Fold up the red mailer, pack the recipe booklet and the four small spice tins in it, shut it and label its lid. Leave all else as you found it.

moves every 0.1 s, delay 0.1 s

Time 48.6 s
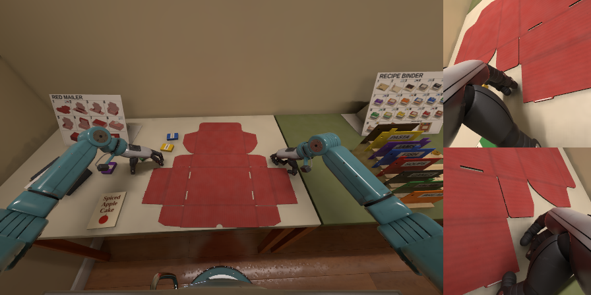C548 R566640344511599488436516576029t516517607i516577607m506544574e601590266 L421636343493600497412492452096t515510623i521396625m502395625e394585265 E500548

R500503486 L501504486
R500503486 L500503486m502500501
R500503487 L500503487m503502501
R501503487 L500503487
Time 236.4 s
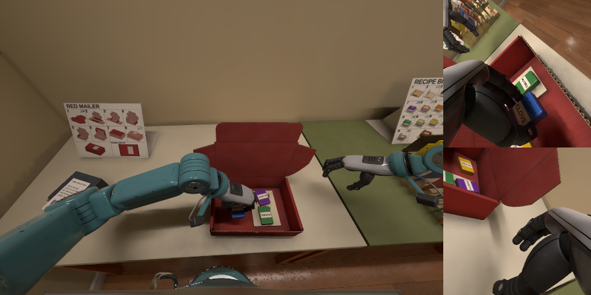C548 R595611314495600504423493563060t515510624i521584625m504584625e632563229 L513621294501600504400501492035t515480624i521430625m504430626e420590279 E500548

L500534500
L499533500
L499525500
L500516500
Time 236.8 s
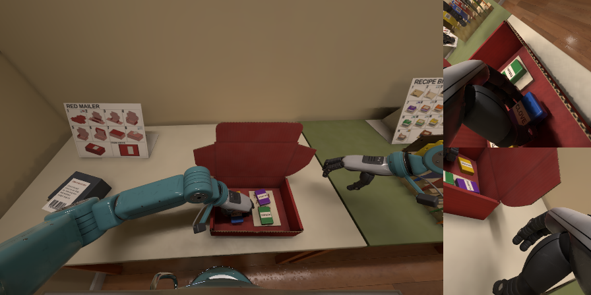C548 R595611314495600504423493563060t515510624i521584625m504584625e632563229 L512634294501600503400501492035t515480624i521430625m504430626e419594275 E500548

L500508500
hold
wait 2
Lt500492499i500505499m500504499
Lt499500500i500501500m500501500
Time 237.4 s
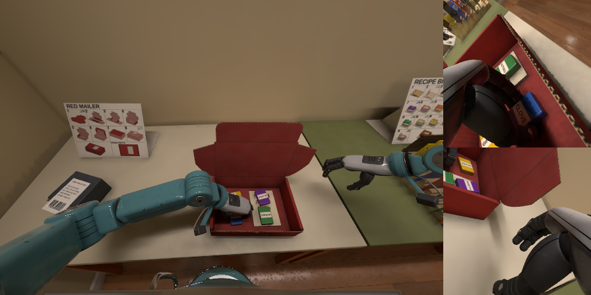C548 R595611314495600504423493563060t515510624i521584625m504584625e632563229 L512636294501600504400501492035t515480624i521430625m504430626e419595274 E500548

Lt500501500i500499500m500499500
Lt500501500i500498500m500498500
Lt500501500i500497500m500497500
Lt500502500i500497500m500497500
Lt500507500i500492500m500491500
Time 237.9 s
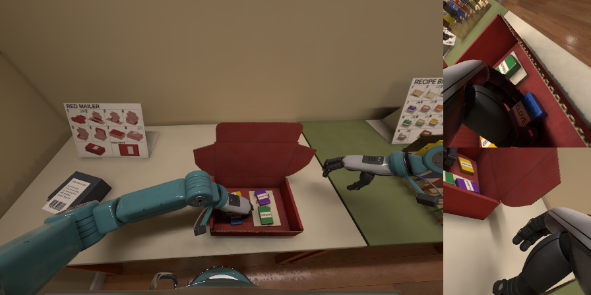C548 R595611314495600504423493563060t515510624i521584625m504584625e632563229 L512636294501600504400501492040t515482624i521427626m504427626e419594274 E500548

Lt501506500
Lt501503500m500495500
Lm501499499
Lt500499500
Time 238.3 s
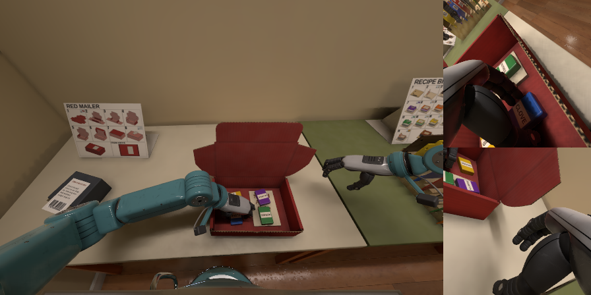C548 R595611314495600504423493563060t515510624i521584625m504584625e632563229 L512636294501600504400501492052t515487624i521420626m504420625e419594274 E500548

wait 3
L500493500
L500481500
L500467500
L500456500
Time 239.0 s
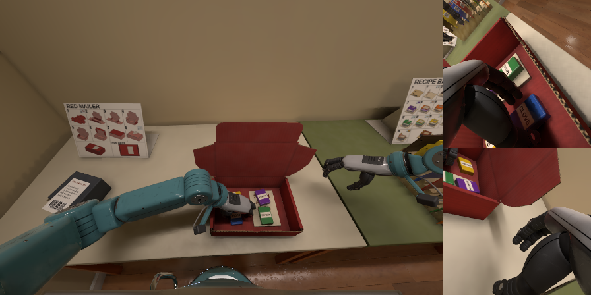C548 R595611314495600504423493563060t515510624i521584625m504584625e632563229 L512631294501600504400501492052t515487625i521420626m504420625e419593276 E500548

L494454504
L481462511
L467475519499499501500
L458487524
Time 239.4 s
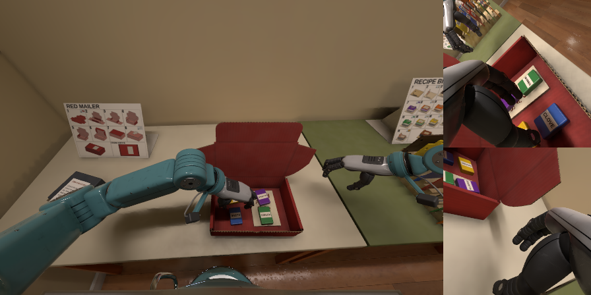C548 R595611314495600504423493563060t515510624i521584625m504584625e632563229 L507613297501600504400501492052t515487625i521419626m504420625e414585281 E500548

L454494527499499500500
L452497528498499500500
L452497528
L452497528
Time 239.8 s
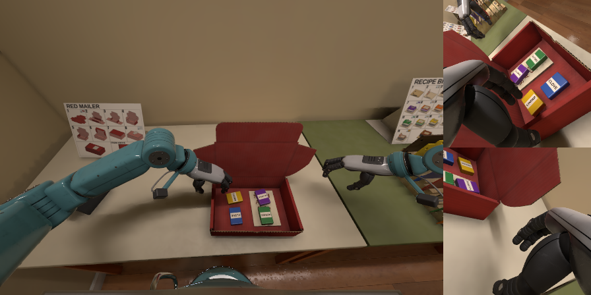C548 R595611314495600504423493563060t515510624i521584625m504584625e632563229 L488611308501600502400501491052t515487625i521419626m504420625e399579277 E500548

L453497528499499501500
L453497527
L463497521
L481498511
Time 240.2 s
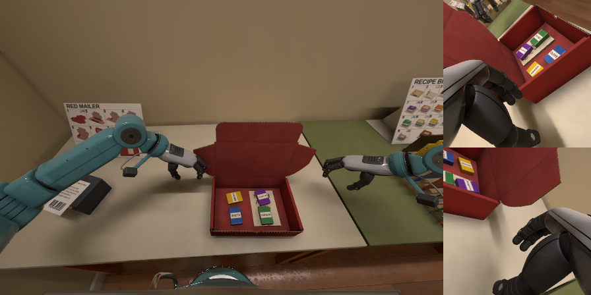C548 R595611314495600504423493563060t515510624i521584625m504584625e632563229 L468609319500600501401500490052t515487625i521419626m505419625e390573273 E500548

hold
Lm499500500
hold
B499499500
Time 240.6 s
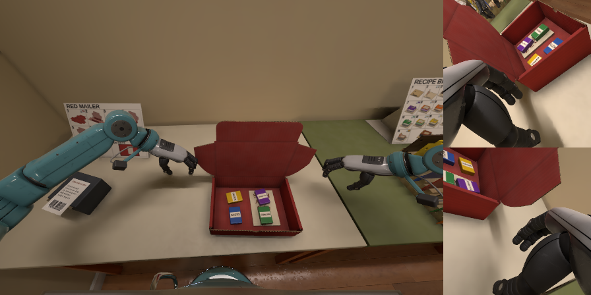C548 R595611314495600504423493563060t515510624i521584625m504584625e632563229 L465609321500600501401500490052t515487625i521419626m504419625e390573273 E500548

B493495500
B483489500
B471482501
B460475501
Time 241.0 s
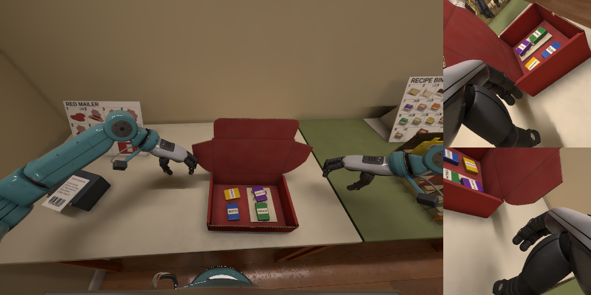C548 R595611314495600504423494563060t515510624i521584625m504584625e632563229 L465609321500600500401500490052t515487625i521419626m504419625e391573273 E500548

B454471501
B451469501
B451469501
B455472501
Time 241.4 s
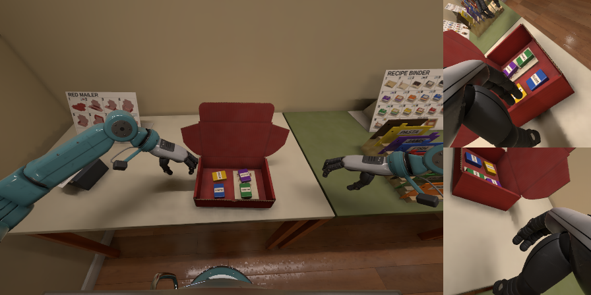C548 R595611314495600504423493563060t515510624i521584625m504584625e632563229 L465609321500600501401500490052t515487625i521419626m504419625e390573273 E500548

B462476501
B472482501
B483489501
hold
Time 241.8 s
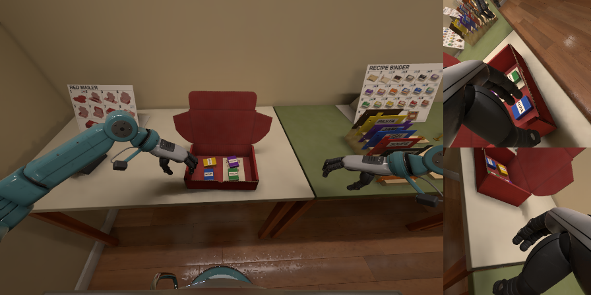C548 R595611314495600505423493563060t515510624i521584625m504584625e631563230 L465609321500600501401500490052t515487625i521419626m504419625e390573274 E500548

hold
R482488511500506501500t500501500i500499500m500499500 L499507519499501501500 B500500500
R467476519501512501500t500507500i500493500m500494500 L500514535499503502500
R461471522501515501500t500512500i500488500m500489500 L501520539499504502500
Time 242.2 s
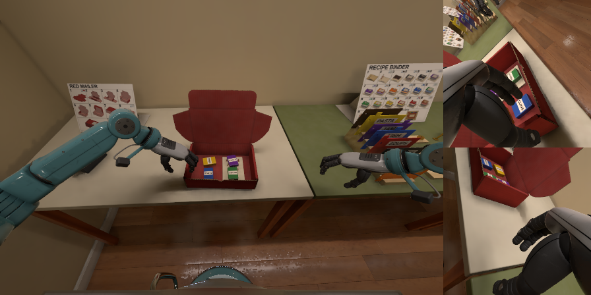C548 R589606318495600505429493570056t515511624i521582625m504582625e632561233 L465612328498600500400498492052t515487625i521419626m504419625e395574277 E500548

R459471524501516502500t500512500i500488500m500488500 L499525535500503502500
R458471524501516502500t500510500i500489500m500489500 L498529524
R458470523502515502500t501503499i500497499m500499500 L499532511
R459470523502515502500t501515497i500490498m500496499 L500535503
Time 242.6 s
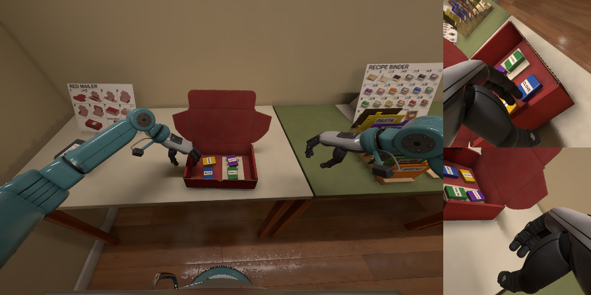C548 R571594328494600508446491584030t515524624i521569625m504569625e628567248 L465623338497600499400497494052t515487625i521419626m504419625e403576282 E500548

R458470524502516502500t500502500i500498500m500498500 L500534501
R458470524501516502500t500505499i500496500m500497500 L500529500
R459470523501515502500t502517495i500488497m500492498 L500521500
R459471522502515502500t500501500i500499500m500500501 L500515500
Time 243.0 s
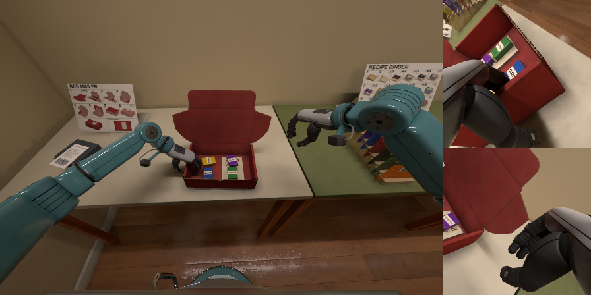C548 R554581338494599510467488594015t516534622i521562624m504566624e613573270 L465636339497600500400497494052t515487625i521419626m504419625e406581280 E500548

R459471523502515502500t499492502i500506501 L500510500
R459471524501515502500 L499510499i500499500
R459472525501515501500
R459474527502514501500 Lm501499501
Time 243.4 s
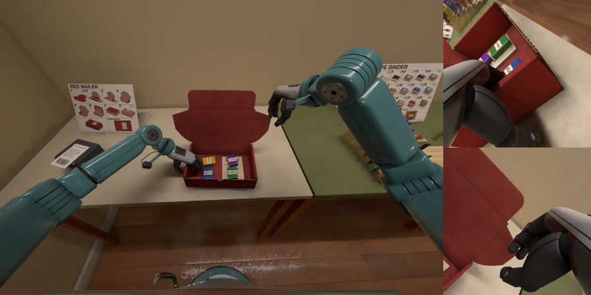C548 R537569348494599513489486598025t515527624i521567625m504567626e594569290 L465636339499600500400499494051t515487625i521422625m504420625e406581281 E500548

R460476530503512500500 Li500497501
R462480534505508498500
R464485537506504497500
R469495535506502497500 Li499496501
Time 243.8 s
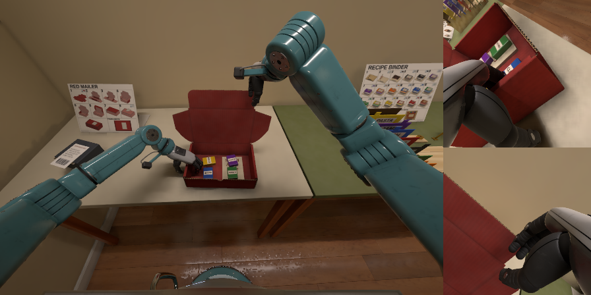C548 R520560361498598519501481598026t515526624i521567625m504567626e575560301 L465636339499600500400499494051t515487625i522421625m504420625e406581281 E500548

R477505530505501498500e483486507
R488518522e496496502
R497526514502500500500e503507498 Li499495501
R501521507 Li499495500m500499501
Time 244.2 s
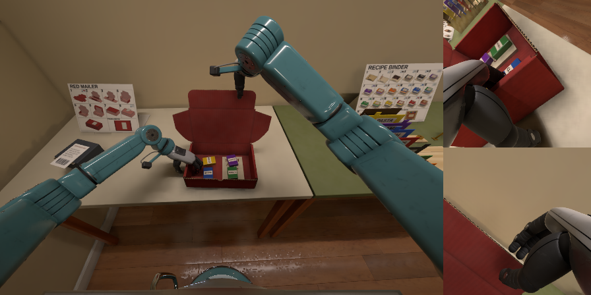C548 R514566371501597524502476597027t515526624i521567625m504567626e570557302 L465636339499600500400499494051t515487625i521421625m504420625e406581280 E500548

Lm500498501
Li499494500
hold
R500501501 L498509499499500503500
Li499494501
hold
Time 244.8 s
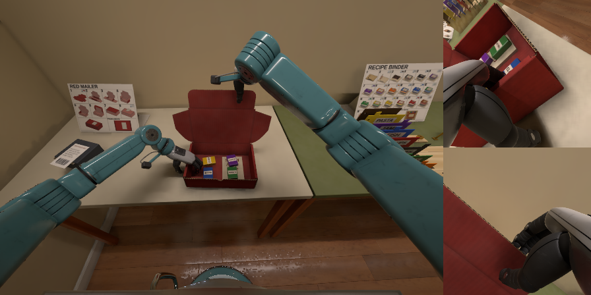C548 R514567371500597525502475597027t515526624i521567625m504567626e571559302 L465636339499600500400499495052t515487625i521420626m504419625e406581281 E500548

hold
L499510499i499494500
R500501502
hold
R500501502 Li499493500
Lm500499501
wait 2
Rt500505500i500497500m500494499
hold
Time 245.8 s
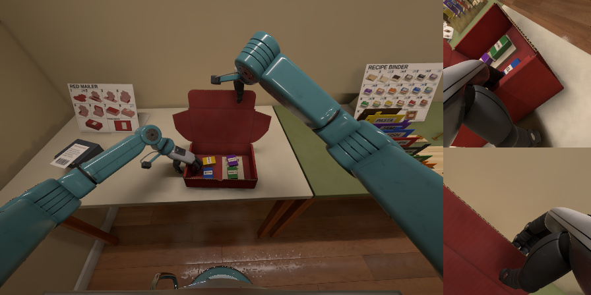C548 R514568371500597525502475597025t515527624i521567625m504566625e571559302 L465636339499600500400499495053t515487625i520419625m504419625e406581281 E500548

Ri500496500m500495500 Li500495500m499499501
Rt500504500i500496500m500496500
Rm500496500
Rt500503500i500496500m500495500 Li501495501
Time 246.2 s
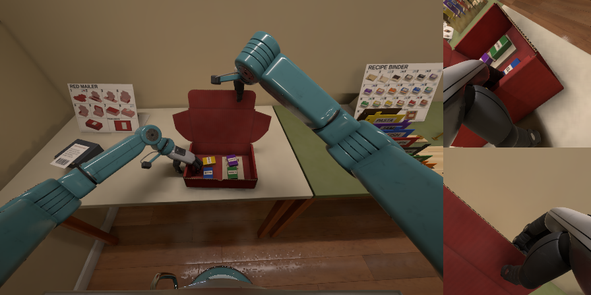C548 R514568371500597525502475597013t515532624i521562625m504559625e571559302 L465636339499600500400499495053t515487625i520419625m504420625e406581281 E500548

Rt500504500i500496500m500496500
Ri500496500m500495500 Li501496501
Rt500504500i500496500m500495500
Rt500504500i500496500m500495500 Li501496500
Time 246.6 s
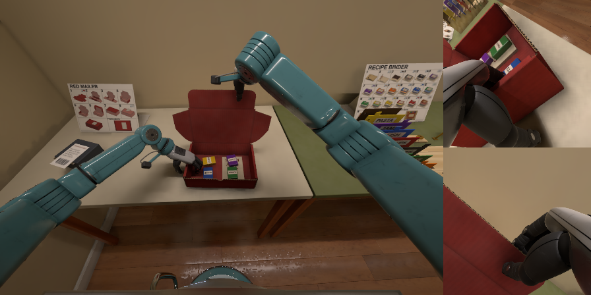C548 R514568371500597525502475597005t515536624i521557625m504554625e571559302 L465636339499600500400499495053t515487625i521419626m504420625e406581281 E500548

Rt500500501i500496500
Rt500499500i500496500m500500499
Ri500495500m500501499
Rt501516494i499493496m500494497
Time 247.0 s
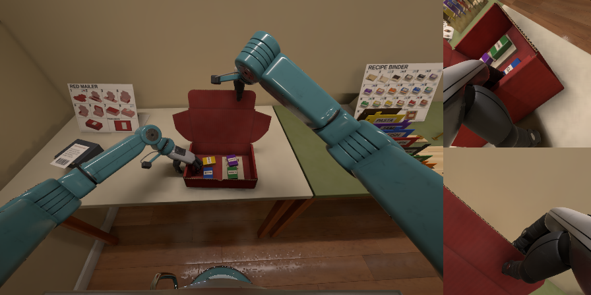C548 R514567371500597525502475597003t515536625i521553626m504553625e571559302 L465636339499600500400499495053t515487625i521419625m504420625e406581281 E500548

Rt503530487i499484492m501489495 Li502497501
Rt505539479i498479487m501486493
Rt505537480
hold
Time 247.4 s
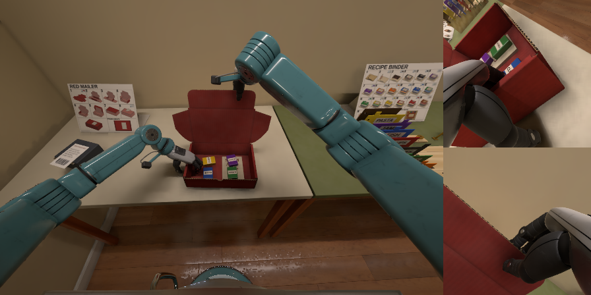C548 R514568371500597524502476597000t515540624i523551624m503552625e570559302 L465636339499600500400499494052t515487625i521419626m504420625e406581280 E500548

Rm502486492 Li501497500
hold
hold
Lm500499501
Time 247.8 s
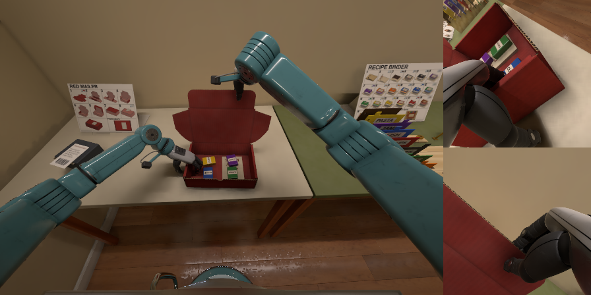C548 R514568371501597524502476597000t515540624i522552624m506552625e570559302 L465636339499600500400499494052t515487625i522419625m504420625e406581280 E500548

R500501498504500500500
R500503492511500500500 Li500498500
R500505487516500500500
R500506485517500499500
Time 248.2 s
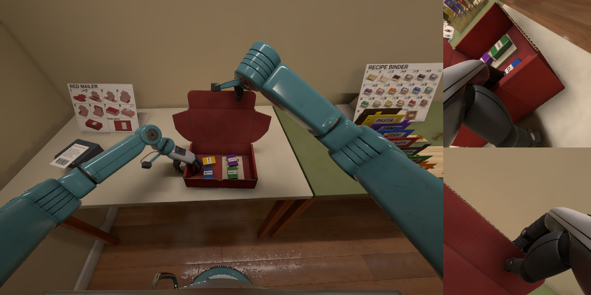C548 R514568368501593537502463593000t515540623i522552624m507552625e574563300 L465636339499600501400499494052t515487625i521419625m504420625e406581281 E500548

R500508485517500499500
R499510486518500499500t505534481i497477487m499484491 Lm500498501
R500512487518500500500 Li500498501
R500514489517500500500
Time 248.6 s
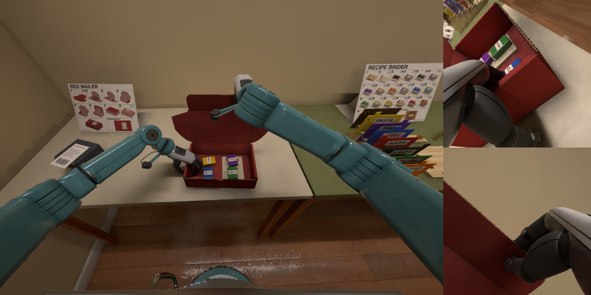C548 R514568363501579561501439579000t515541623i522553625m503553626e580571295 L465636340499600501400499494052t515487625i521419625m504420625e406581281 E500548

R500517492517500499500e510517487
R501520494517501499500e509517487
R501522495516501499500t506534481i498477488m502485492 Li500499500
R501524496516500499500 Lm501499501
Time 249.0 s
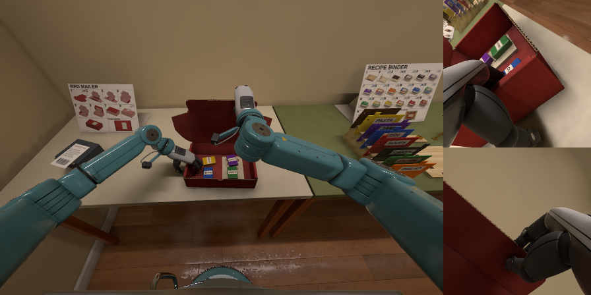C548 R514570359501560580502420560000t515543623i521554625m504554626e583577290 L465636340499600501400499494053t515487625i521419626m504419625e406581281 E500548

R501524497516500499500
R500524497516500499500
R500523497516501499500
R500523498516500499500e498511491
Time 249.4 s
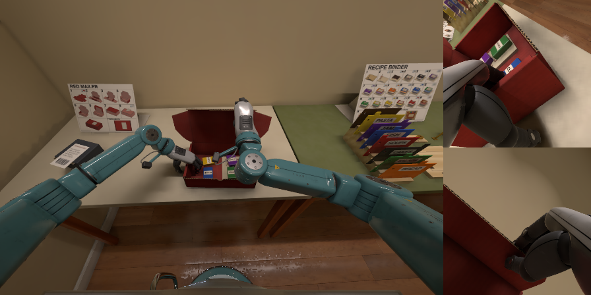C548 R514575357502538593501407538000t516543623i521554625m509554626e584584285 L465636340499600501400499494052t515487625i521419625m504420625e406581281 E500548

R500524500516500499500e496509493
R500524501517500499500e492509495
R500521501513500499500 Lm501498501
R500514502 Li500499501
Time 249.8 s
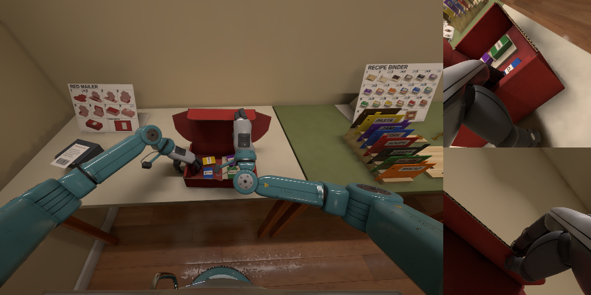C548 R514581357502514599501401514000t516542623i521553625m509554626e582587283 L465636340499600501400499494052t515487625i521419625m504420625e406581281 E500548

Rt505535479i498478488m496485492
Li499499500
Lm500498500
Rt503528486i498484492m496488494 Lt500497500i500502500m500502500
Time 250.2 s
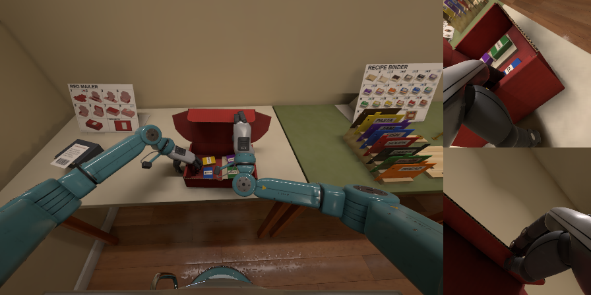C548 R514581357502512599501401512000t516541623i522553625m509554626e582587283 L465636340499600501400499494052t515487625i521419625m504420625e406581281 E500548

Rt501510496i499494498m498496498 Lt500492500i500508500m500509500
Rt500499500i499500500m501500500 Lt500488500i500512500m500512500
Rt500499500i500501500m502501500 Lt500490500i500512500m500511500
Rt500498500i500501500m501501500 Lt500497500i500504500m500499500
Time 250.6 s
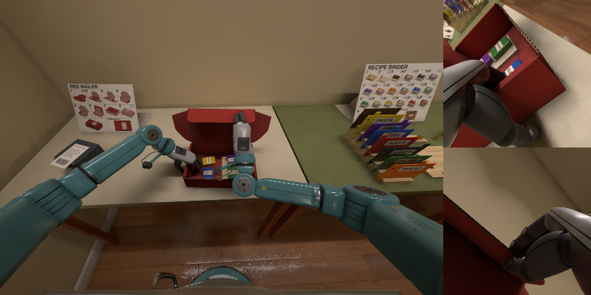C548 R514582357501513599500401513002t516540624i522556625m509556627e581588283 L466636339499600500400499494035t515476625i521423626m504430625e406582281 E500548

Ri500501499m501501499 Lt500492498i500510498m500501499
Rt500494500i500505499m500505499 Lt501486496i500515497m500504498
Rt500490500i500510499m498510498 Lt501486496
Ri499510499m496509498 Li500514498
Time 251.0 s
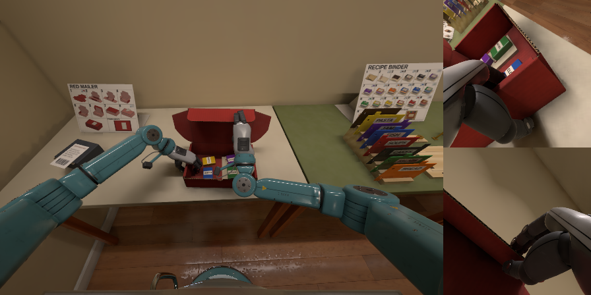C548 R514582357501514599500401514014t516534624i522563625m509564626e582588282 L466636339499600500400499494018t516464621i521430624m504433624e406582281 E500548

Rt499494501i498507500m494506498 Lt500496499i500510499m500502500
Ri498503500m495501499 Li500508499m500502500
Ri499500500m496498499 Lt500497500i500508499m500502500
Ri500498500m498496499 Lm500502500
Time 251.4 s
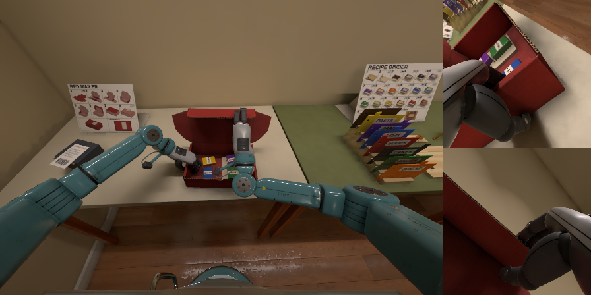C548 R514582356501514599500401514028t515528625i520571625m503571625e582588282 L466636339499600500400499494012t516462621i521434624m504436623e406581281 E500548

Ri500497500 Lt500500501i500505500
R500504502i500496501m499495500 Lt500502501i500503500m500500501
R500511502497501500500i500496501m500494500 Lt499504501i500502500
R499518502495501500500i500495500m501494500 Lt499504502i500501501
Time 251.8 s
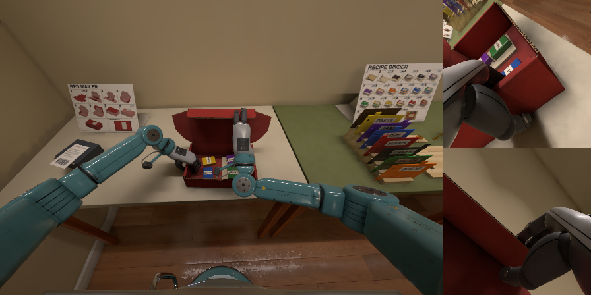C548 R514583357502515599500401515027t515528625i520570626m501570625e581588282 L466636339498600500400498494012t516463622i521436624m504436624e406581281 E500548

R499521507492500500500m502493499 Lt499507502i500500501m500498501
R500520513490500500500i500495499 Lt500509501i500497501m500496501
R500519516490500500500m501493498 Lt500507501i500496502
R500518515490500500500i501495499m501492498 Li500496502
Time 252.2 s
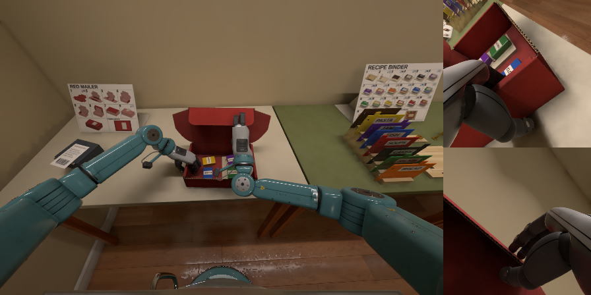C548 R513590360502525597500403525025t515528625i520567626m503569626e580589282 L466636339498600500400498494023t515472624i521435625m504434625e406581281 E500548

R500513510493500500500i501496499 L497509499i500496502m500497501
R500506503m501492498 Li500495501m500499500
R500494490500500500500i500501500m501493498
R500483480502500500500
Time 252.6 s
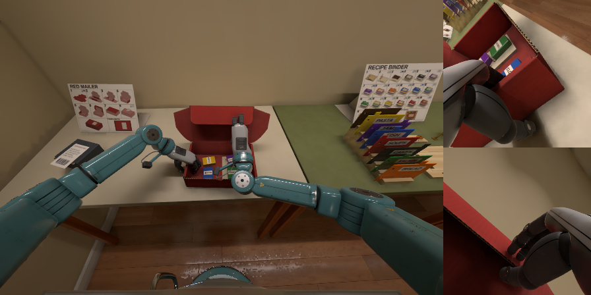C548 R513591360501529596500404529020t515528625i521563625m504563625e581589282 L465636339498600500400498495025t515474625i521434625m504432625e406581281 E500548

R500472482500500500500i500502501e510494501 Li500494501
R500466488497501500500m501499499e509490506 L498505499
R501469481494500501500i500501500m501501500e510493503 L498487499
R503477470493499503500m500503501e511499496 L498464500
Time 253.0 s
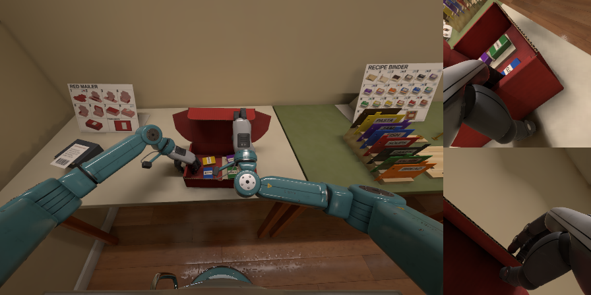C548 R513578351501533595501405533020t515528625i521565626m505561624e585586282 L465634338497600499400497495028t515474625i521430626m504432625e405581280 E500548

R508487474491497507500m500504502 L499447502i501500500
R511498487490494512500 L498448502499499499500i500503500
R512505496489493514500m500503501 L496464503496495495500
R513507497488493514500 L496479504492490491500i500503500
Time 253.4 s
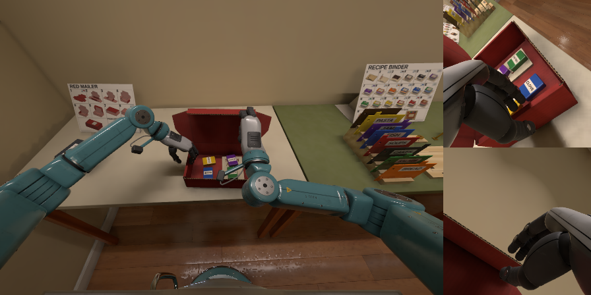C548 R517577344488545589511412546022t515528625i521566625m505565626e592586278 L464615339500600498400499492027t515474625i521431626m504432625e401574283 E500548

R513507496488493514500 L496488504490487490500
R514507497489493515500 L495489504490487489500e493499496
R514507498489493515500e526489488 L495489504491487489500
R514507499488492514500 L495489504491487489500
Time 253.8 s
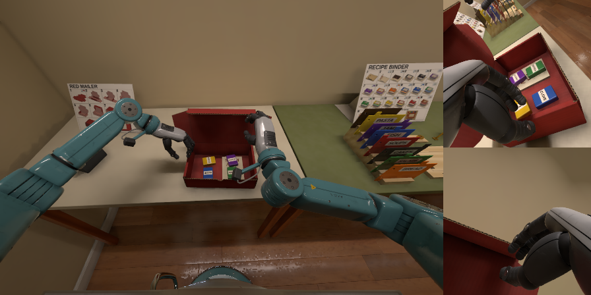C548 R522580342469555578523425562023t515528625i521566625m504566626e602583273 L463609341517598485405512472026t515474625i521433626m504432625e399574281 E500548

R513506500488492514500 L495490504491487489500
R514507501488493514500 L494490504491487489500
R515507504489493514500 L494490504491487489500
R518508507489492514500 L495490504491487489500
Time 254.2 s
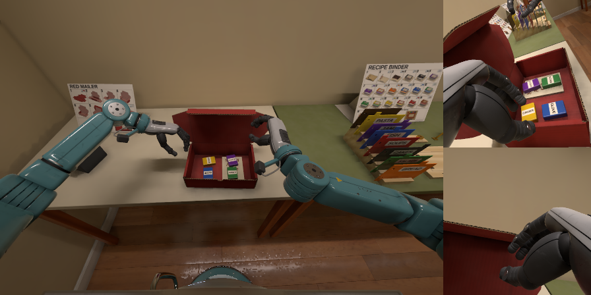C548 R527583342449559563529442576023t515528625i521566625m504566626e612578267 L461605342536591478415522453026t515474625i521433626m504432625e397575278 E500548

R522508512489492515500 L495491504490487489500
R524508517489492515500 L495491505490487489500
R525508521489492514500 L494492505491487489500
R525508524489492514500 L494492505491487490500
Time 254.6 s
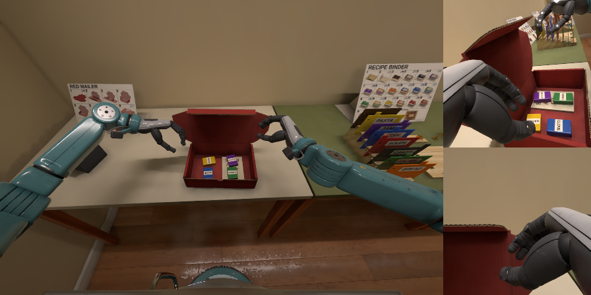C548 R536586348431555547529462588023t515528625i521566625m504566626e621570262 L460600344554580475430527434026t515474625i521433626m504432625e395577275 E500548

R525508525489492515500 L494492505491487489500
R525508524489492515500 L494493505491487489500
R524508524489492514500 L494495505491487489500
R524507524489492514500 L494495506491487489500
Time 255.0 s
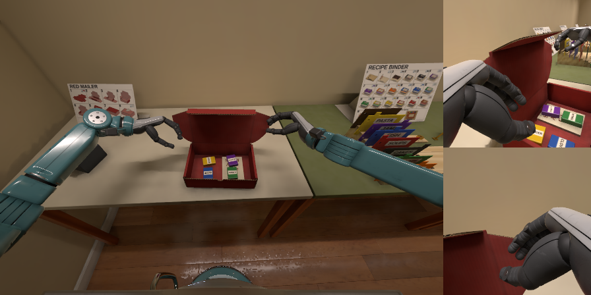C548 R545589358415545529524483596023t515528625i521566625m504566626e623562264 L458597346570567477448526419026t515474625i521433626m504432625e392579270 E500548

R524507525490492515500 L493494508491486490500
R524506523491493514500e491474526 L491493510491486490500
R515504514494495508500e492486517 L489493513491486490500
L488494516491485491500
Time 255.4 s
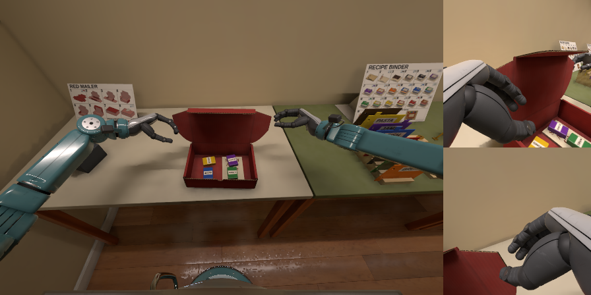C548 R554591366406531515516499599023t515528625i521566625m504566626e620551273 L455593350583553484469521407026t515474625i521433626m504432625e391580266 E500548

R500500500499500500500 L487496519491485492500
R500501499 L486499520491485491500
L486499522492485491500
L486500522492485492500
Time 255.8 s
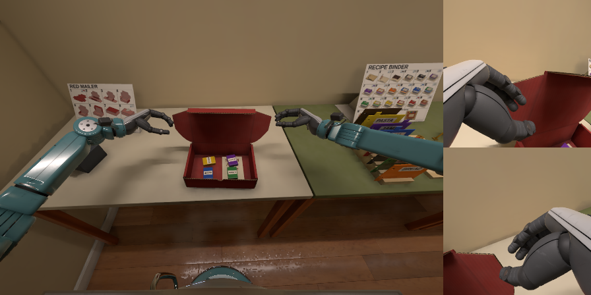C548 R554591366406531515516500599023t515528625i521566625m504566626e620551273 L449592359591540497493511401026t515474625i521433626m504432625e391581266 E500548

L486500522492485492500
L487501520492486492500e498496502
L492501513495491495500
L497500505498496498500
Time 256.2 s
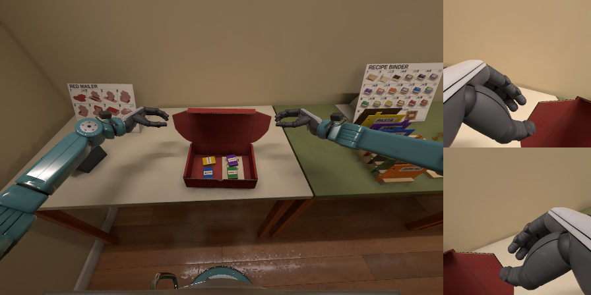C548 R554591366406531515516500599023t515528625i521566625m504566626e620551273 L444591368594531511511500401026t515474625i521433626m504432625e390580267 E500548

hold
hold
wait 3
R500500499 L499500500
hold
